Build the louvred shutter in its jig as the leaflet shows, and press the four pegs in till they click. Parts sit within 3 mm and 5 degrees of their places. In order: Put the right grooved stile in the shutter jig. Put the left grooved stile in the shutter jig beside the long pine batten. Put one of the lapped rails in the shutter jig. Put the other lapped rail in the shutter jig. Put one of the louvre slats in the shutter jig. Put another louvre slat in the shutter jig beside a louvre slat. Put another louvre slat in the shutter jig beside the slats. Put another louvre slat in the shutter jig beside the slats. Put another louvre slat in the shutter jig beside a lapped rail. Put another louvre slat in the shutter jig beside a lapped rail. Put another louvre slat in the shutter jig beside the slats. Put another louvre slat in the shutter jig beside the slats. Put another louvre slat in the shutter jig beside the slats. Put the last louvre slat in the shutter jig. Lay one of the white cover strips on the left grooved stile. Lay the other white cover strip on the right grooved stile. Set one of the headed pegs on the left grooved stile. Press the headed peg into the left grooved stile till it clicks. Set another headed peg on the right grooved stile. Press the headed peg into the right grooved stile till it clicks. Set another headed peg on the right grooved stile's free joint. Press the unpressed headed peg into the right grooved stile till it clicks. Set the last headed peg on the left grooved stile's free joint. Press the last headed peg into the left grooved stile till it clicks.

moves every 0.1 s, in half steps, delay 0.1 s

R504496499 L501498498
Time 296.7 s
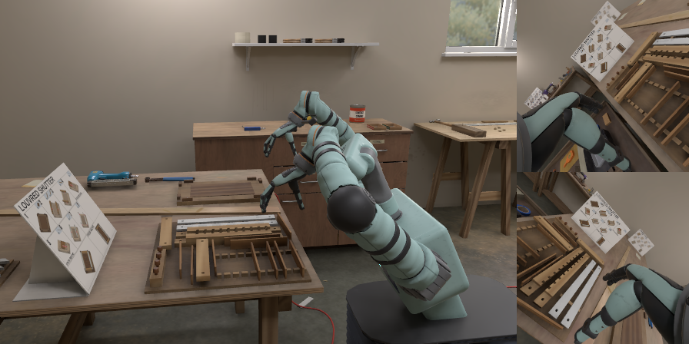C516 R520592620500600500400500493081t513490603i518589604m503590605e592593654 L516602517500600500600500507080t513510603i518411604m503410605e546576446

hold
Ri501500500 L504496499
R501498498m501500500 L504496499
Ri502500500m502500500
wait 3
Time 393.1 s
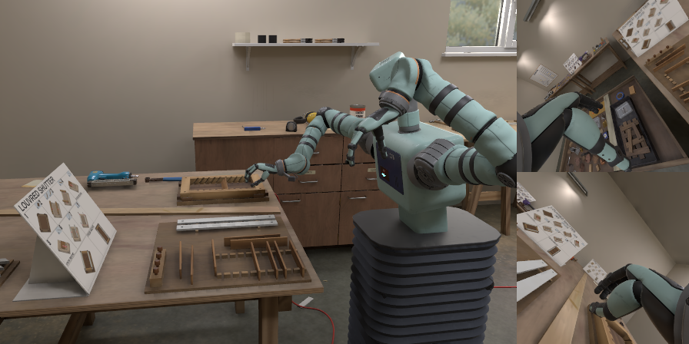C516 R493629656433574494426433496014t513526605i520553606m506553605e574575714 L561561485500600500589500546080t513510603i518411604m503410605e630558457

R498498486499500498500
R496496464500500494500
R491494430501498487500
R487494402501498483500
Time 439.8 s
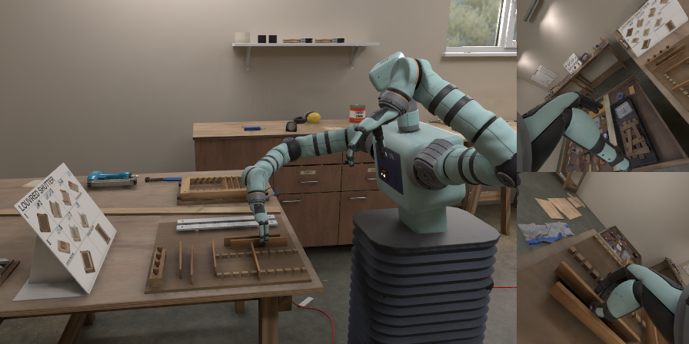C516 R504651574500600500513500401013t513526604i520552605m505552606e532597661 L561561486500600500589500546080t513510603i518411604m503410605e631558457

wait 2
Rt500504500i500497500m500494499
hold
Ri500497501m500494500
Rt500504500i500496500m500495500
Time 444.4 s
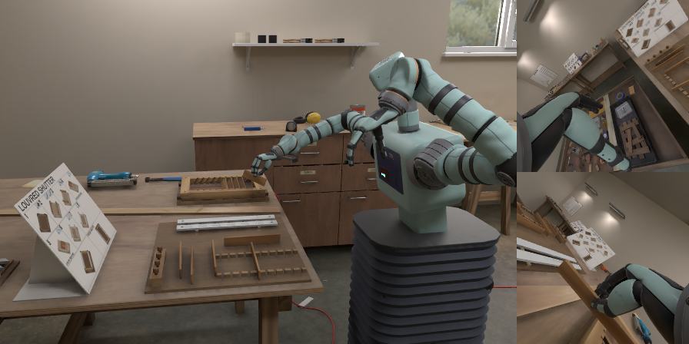C516 R499629685454585477426448457001t513531604i519546605m506545605e601579722 L561561486500600500589500546080t513510603i518411604m503410605e630558457

R498500634493542519500
R498508621495538518500
R499526594496530514500
R500540560496522509500t500511496m499493496
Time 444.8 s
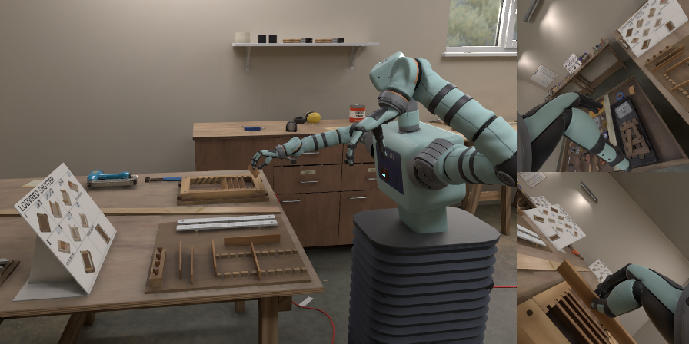C516 R498629710439578487424438479001t513531604i519546605m506544605e612592722 L561561486500600500589500546080t513510603i518411604m503410605e630558457

R500542529
R500534508501504502500
R502516499
hold
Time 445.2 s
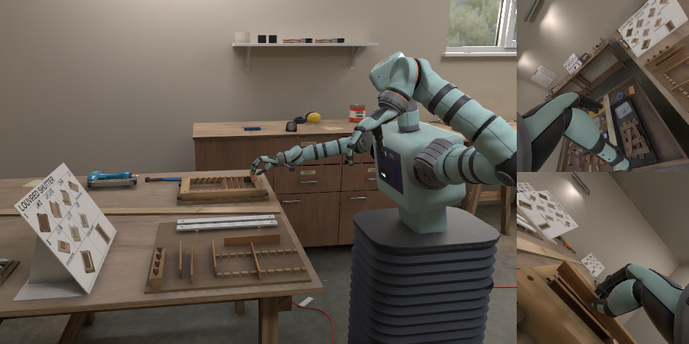C516 R497638719435576492425434488001t513531604i519545605m506544605e613604720 L561561486500600500589500546080t513510603i518411604m503410605e630558457

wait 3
R501496498
hold
hold
R498502501499496502500
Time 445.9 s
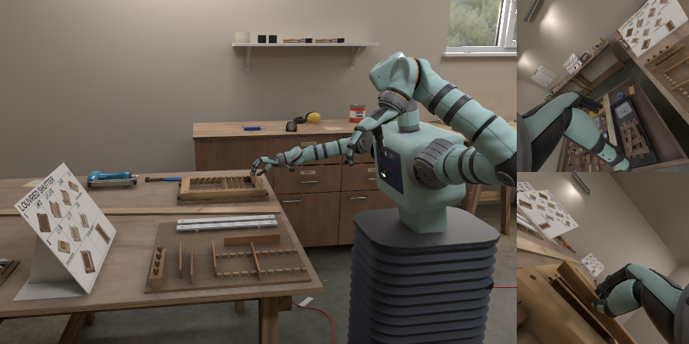C516 R497639719435575492425434488001t513531604i519545605m506544605e613605720 L561561486500600500589500546080t513510603i518411604m503410605e630558457

R494510500499492504500
R496512499
R500510500
R501506504500498500500
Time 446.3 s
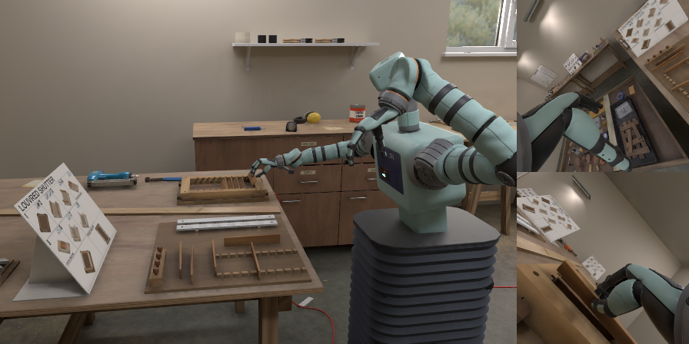C516 R496641719434574490427433485001t513531604i519545605m506544605e612609719 L561561486500600500589500546080t513510603i518411604m503410605e630558457

R501500504
R502498501502500501500
R502502499506500500500
R501504498506500500500
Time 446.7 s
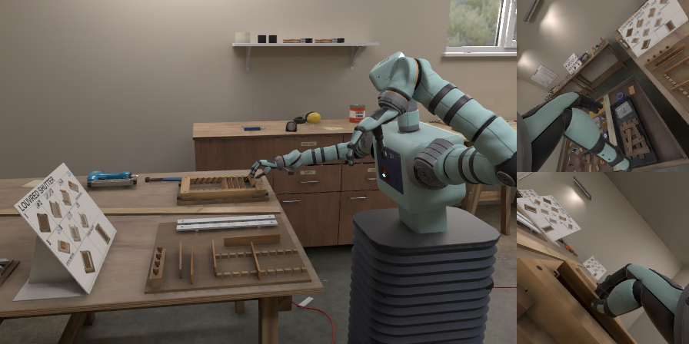C516 R496642719434574489428433484001t513531604i519545605m506544605e612610718 L561561486500600500589500546080t513510603i518411604m503410605e630558457

R501502498
R501502498t499511497m499494497
R499502496
hold
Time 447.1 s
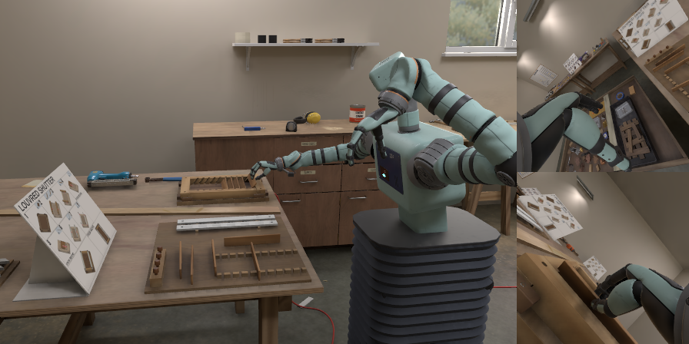C516 R496644719434574491428433483001t513531604i519545605m506544605e611611718 L561561486500600500589500546080t513510603i518411604m503410605e630558457

hold
hold
R500496500t500506498i500497499m500497499
R500494500t500500499i500499500m500499500
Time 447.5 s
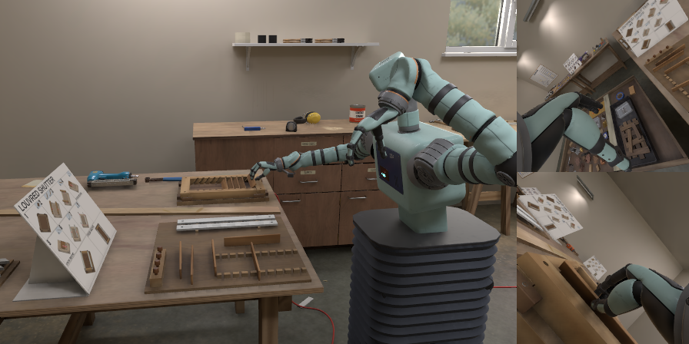C516 R495644719434574491428433483001t513531605i519545605m505544605e611611718 L561561486500600500589500546080t513510603i518411604m503410605e630558457

R499494498t500499500i500501500m500501500
R501494498t500499500i499502500m500502500
R510486499t500498500i500503500m500503500
R517478501t500498500i500503500m500503500
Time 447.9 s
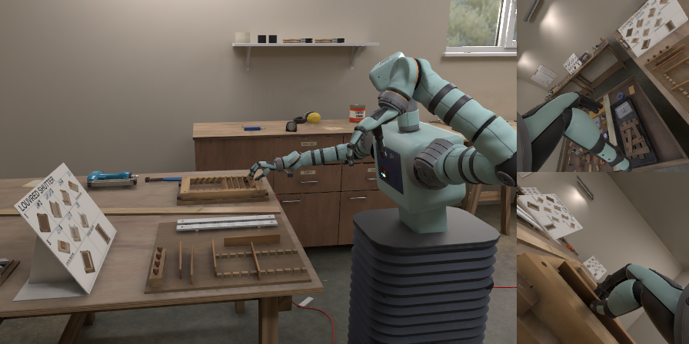C516 R495644719434574492428433483005t513528605i519547606m506546606e611611718 L561561486500600500589500546080t513510603i518411604m503410605e630558457

R521474502t500495500i500506500m500507500
R521476500t500497500i500505500
R512484499
hold
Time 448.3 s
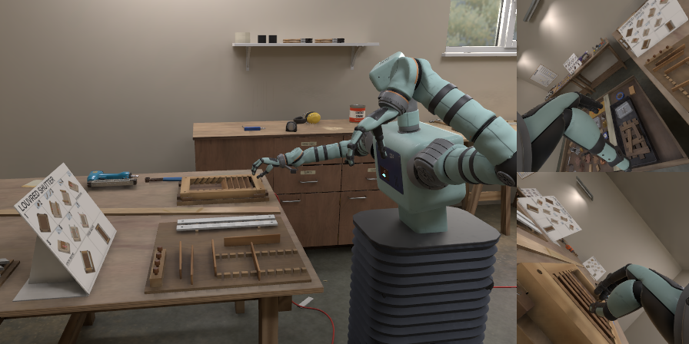C516 R498640719434574492428433483013t513525605i519551606m506551606e615607719 L561561486500600500589500546080t513510603i518411604m503410605e630558457

Ri501501500
hold
R502492501
R502476499
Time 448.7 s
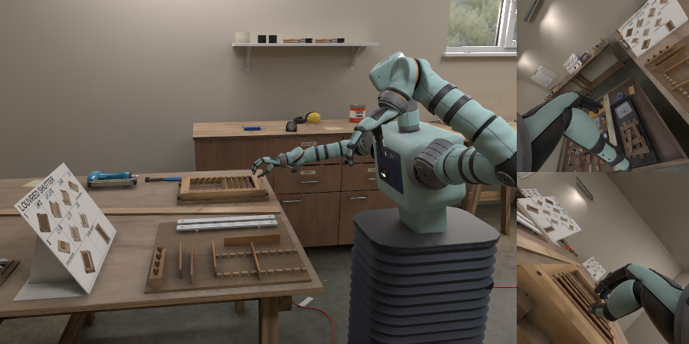C516 R499639719434574491428433483016t513525605i520554606m506553606e615607719 L561561486500600500589500546080t513510603i518411604m503410605e630558457

R502462499
R502454499
R502456499
R501472498
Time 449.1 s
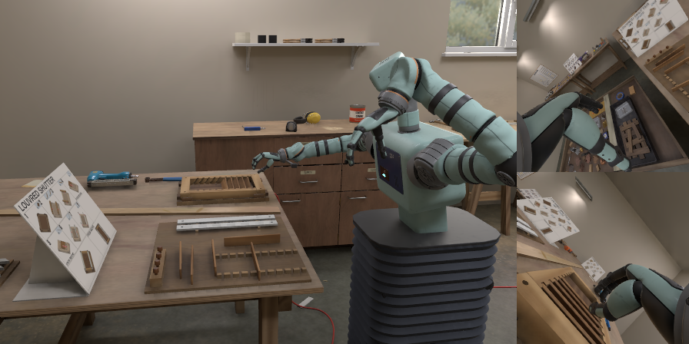C516 R499632719434574492428433483016t513525605i520554606m506553606e616601721 L561561486500600500589500546080t513510603i518411604m503410605e630558457

R502488499
hold
hold
B501500501
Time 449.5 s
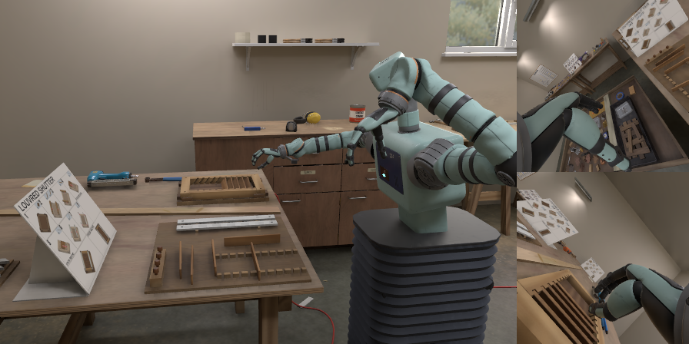C516 R499629719434574491428433483016t513525605i520554606m506553606e616598721 L561561486500600500589500546080t513510603i518411604m503410605e630558457

B505499511
B513499527
B522498543
R493500498502500499500 B527497554
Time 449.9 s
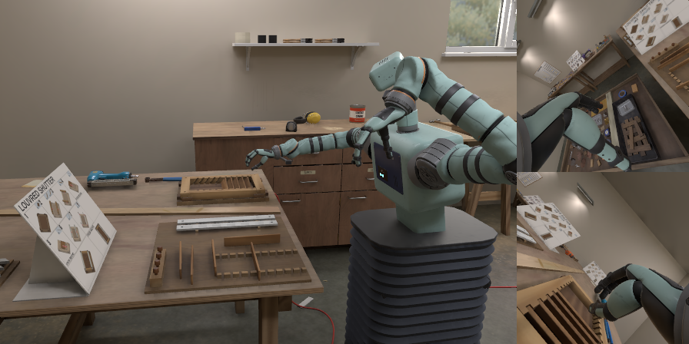C516 R489628711434574487429433479016t513525605i520554606m506553606e607598720 L564561482500600500586500551080t513510603i518411604m503410605e633558457

B529497558
R499498498 B527498554
B522498543
B513498527
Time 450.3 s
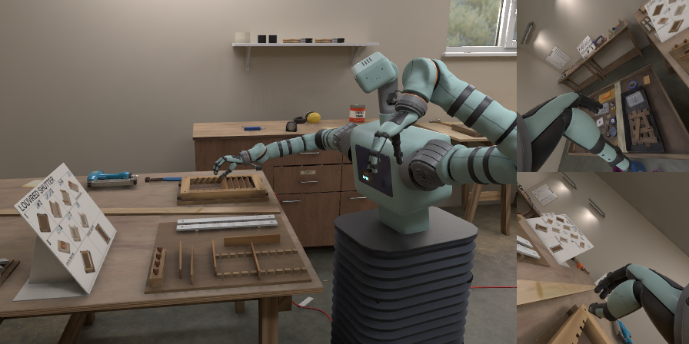C516 R457630684437575477433434467016t513525605i520554606m506553606e574598713 L568562471501600500576499565080t513510603i518411604m503410605e643558458

hold
hold
hold
hold
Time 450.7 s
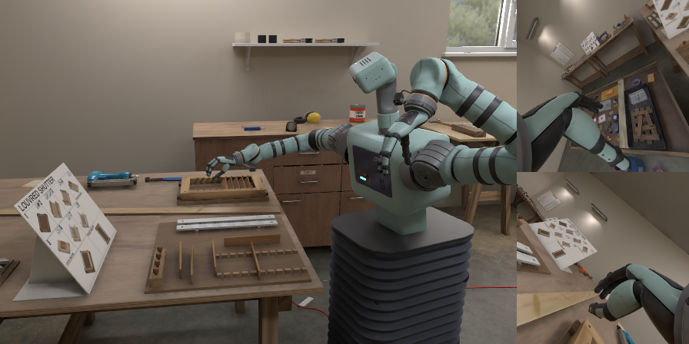C516 R453629679438574475435433465016t513525605i520554606m506553606e565598711 L572561469500600500574500567080t513510603i518411604m503410605e646558459

hold
hold
hold
hold
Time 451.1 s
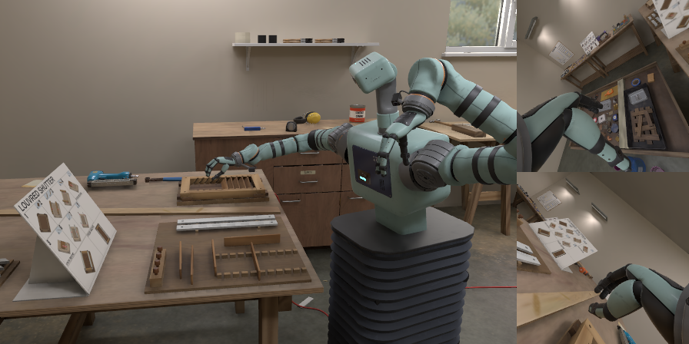C516 R452629679438574475434433464016t513525605i520554606m506553606e565598710 L571561469500600500574499567080t513510603i518411604m503410605e646558459

hold
hold
R500496484501494498500t500502500i500498500m500499500
R497496466505488495500
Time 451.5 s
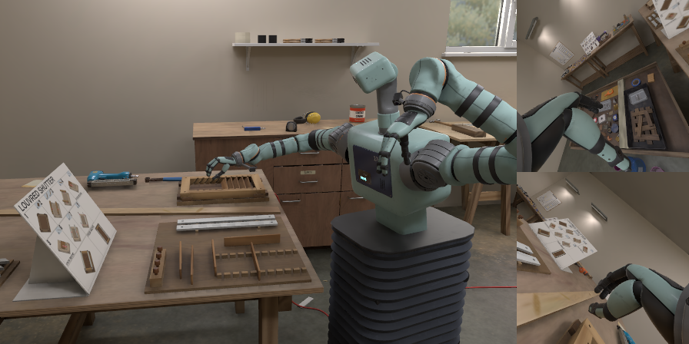C516 R453629679438574475435433465016t513525605i520554606m506553606e565598710 L571561469500600500574500567080t513510603i518411604m503410605e646558459

R494496435507478490500
R493494407510468485500
R496494387511462480500
R501494377515456479500
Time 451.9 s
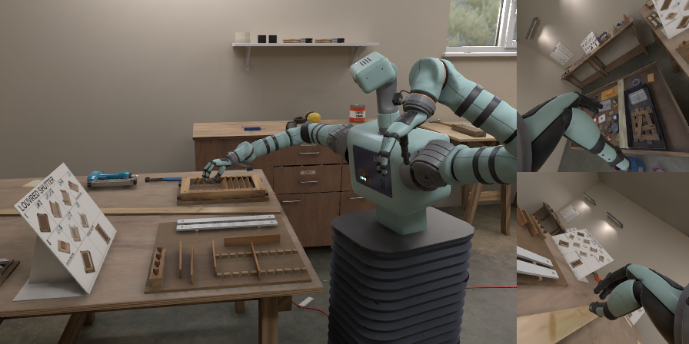C516 R451629662451581469438442447013t513526605i520552606m506553606e556590709 L571561469500600500574500567080t513510603i518411604m503410605e646558459

R513492376517454481500
R524490379518456483500e432466463 Le500500500
R534490385520458484500e441490467
R544492384520458484500
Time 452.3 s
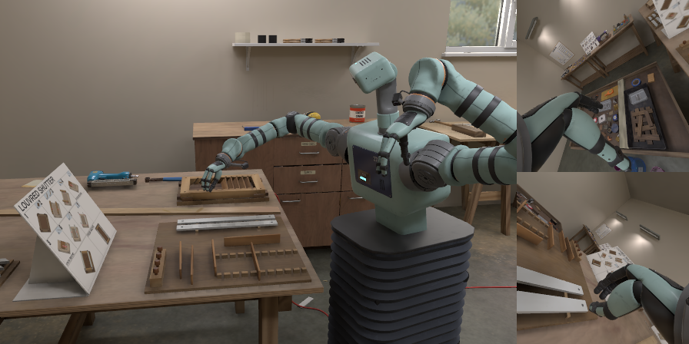C516 R455629634474591468452459422013t513526605i520552606m506553606e539578702 L571561469500600500574500567080t513510603i518411604m503410605e646558459

R555494385521458486500
R562494387522458490500
R569494391521460492500
R577494396521462492500
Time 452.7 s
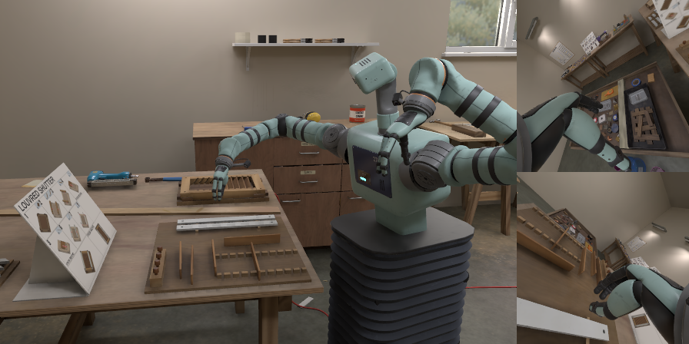C516 R468629610491597479477477405013t513527605i520552606m506552606e527579694 L571561469500600500574500567080t513510603i518411604m503410605e646558459

R583494402519464495500
R586496407520466497500
R582508415518468497500
R573524428515472496500
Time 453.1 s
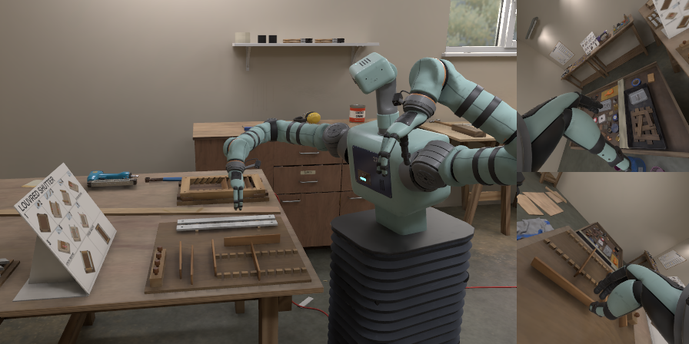C516 R486629589498600493503493400013t513527605i520552606m506552606e515582683 L571561469500600500574500567080t513510603i518411604m503410605e646558459

R551548453510480497500
R528562475504490499500
R514554490502496499500
R504538499
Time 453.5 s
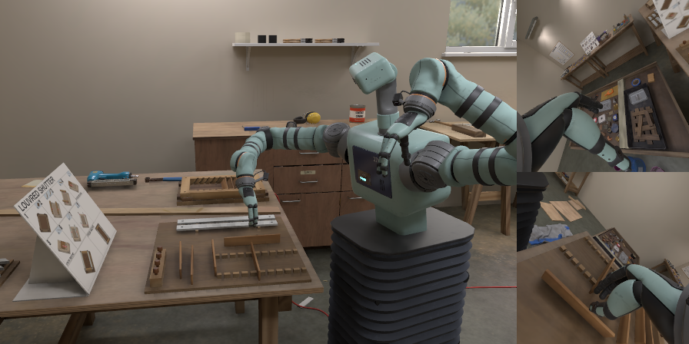C516 R495641579500600500515500401013t513527605i520552606m506552606e509588673 L571561469500600500574500567080t513510603i518411604m503410605e646558459

R501518502
hold
R502498501
hold
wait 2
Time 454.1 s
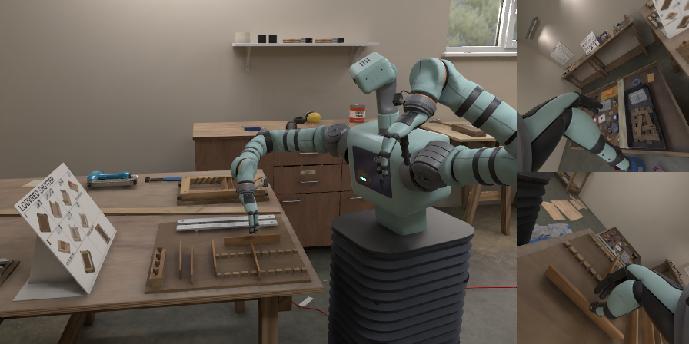C516 R495645579500600500515500401013t513527605i520552606m506552606e508591672 L571561469500600500574500567080t513510603i518411604m503410605e646558459

hold
R501498504
hold
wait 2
R502510501
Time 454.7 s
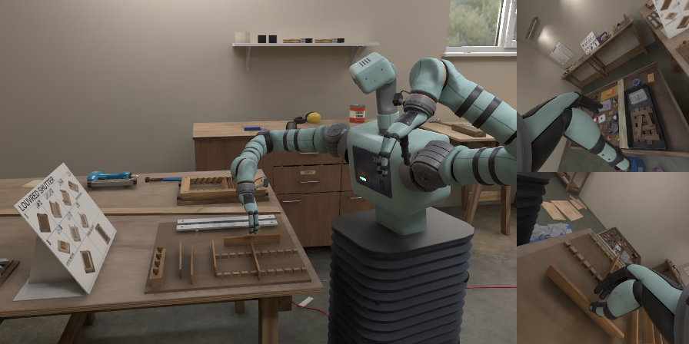C516 R495645580500600500515500401013t513527605i520552606m506552606e509591672 L571561469500600500574500567080t513510603i518411604m503410605e646558459

R502522499
R500526500
R501524502
R501514502
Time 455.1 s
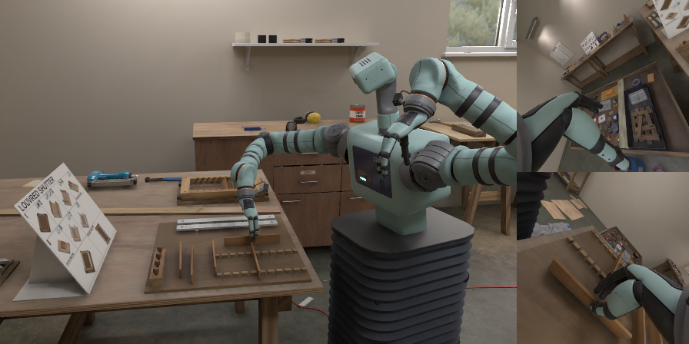C516 R495649580500600500515500401013t513527605i520552606m506552606e509594671 L571561469500600500574500567080t513510603i518411604m503410605e646558459

R502502501
hold
hold
Rt500503500i500496500m500496500
Rt500506500i500494500m500494500
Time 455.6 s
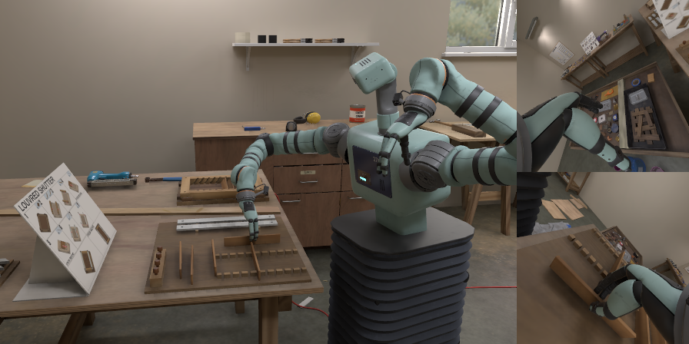C516 R495651580500600500515500401013t513527605i520552606m506552606e509595671 L571561469500600500574500567080t513510603i518411604m503410605e646558459

Ri500494500m500494500
Rt500506500i500493500m500494500
R501494502t500502499i499497499m500498499
R501484502t501507497i499497498m499497498
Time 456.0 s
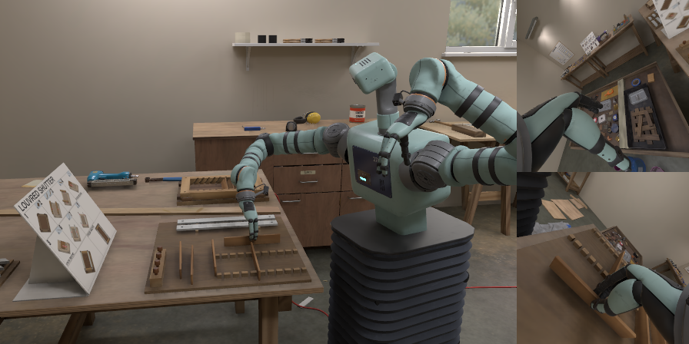C516 R495651580500600500515500401003t513531605i521547606m506547606e509595671 L571561469500600500574500567080t513510603i518411604m503410605e646558459

R502470501t501512495i498495497m499496497
R502456501t502514495i499495497m499495497
R502446501
R502432501i498493497m500494497
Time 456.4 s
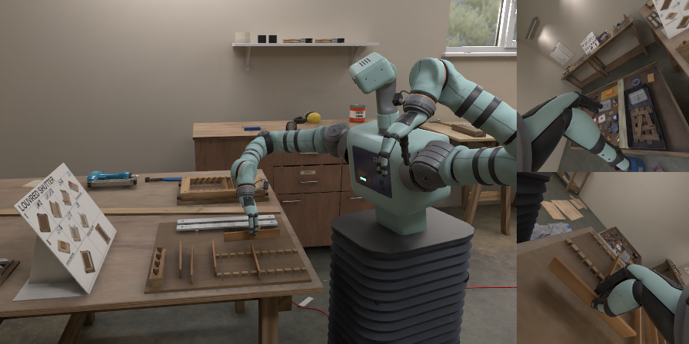C516 R495646580500600500515500401001t513532604i520546606m505546605e509592672 L571561469500600500574500567080t513510603i518411604m503410605e646558459

R500422500
R500436500
R502458501
R502478501
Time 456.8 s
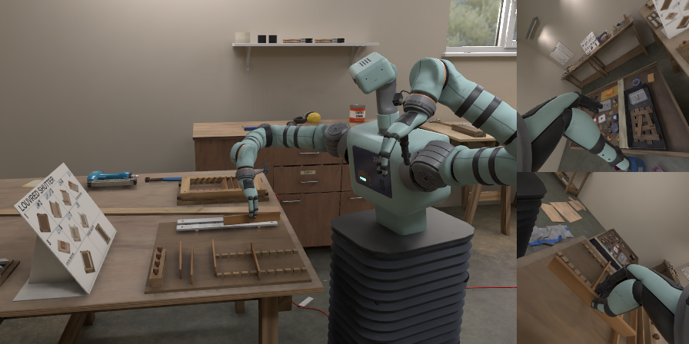C516 R495631580500600500515500401001t513532604i520546605m506546605e508585672 L571561469500600500574500567080t513510603i518411604m503410605e646558459

hold
hold
R489498513498504501500
R478498531494510500500e518490528
